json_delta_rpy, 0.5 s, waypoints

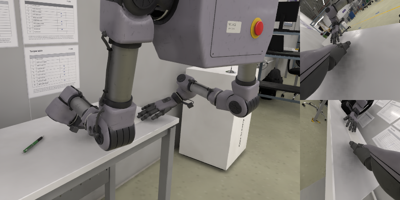R 459 -234 715, 24 13 -96, 29 94 20, 27, tips 56 104 74, 30 140 101, 5 152 103, -20 142 101, -44 122 85. L 438 104 705, 9 -23 -97, 0 97 -23, 29, tips 56 -104 74, 30 -143 97, 5 -154 102, -20 -145 97, -44 -120 88. Base. Camera -426 527 1177, 75 -60 -29, -61 -79 4

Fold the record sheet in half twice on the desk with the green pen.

{"right": {"position": {"x": 34.9, "y": 49.1, "z": 31.5}, "rotation": {"roll": -0.4, "pitch": 5.9, "yaw": 7.3}, "thumb": {"thumb_x": 0.2, "thumb_y": 0.6, "thumb_z": 0.4}, "index": {"index_x": 0.7, "index_y": 3.0, "index_z": -3.5}, "middle": {"middle_x": 0.0, "middle_y": -1.4, "middle_z": 1.3}, "ring": {"ring_x": 0.0, "ring_y": 3.1, "ring_z": -4.2}, "little": {"little_x": 0.0, "little_y": 0.0, "little_z": -0.2}}, "left": {"position": {"x": -2.2, "y": 2.2, "z": -5.4}, "rotation": {"roll": 2.1, "pitch": 0.2, "yaw": 0.2}, "grip": 0.15, "index": {"index_x": -1.0, "index_y": 5.4, "index_z": 5.8}, "middle": {"middle_x": 0.0, "middle_y": 9.8, "middle_z": 9.0}, "ring": {"ring_x": 0.1, "ring_y": 0.1, "ring_z": 0.2}, "little": {"little_x": -1.0, "little_y": -2.0, "little_z": -3.0}}, "base": {"forward": -0.1, "left": 0.0, "turn_left": 0.0}}
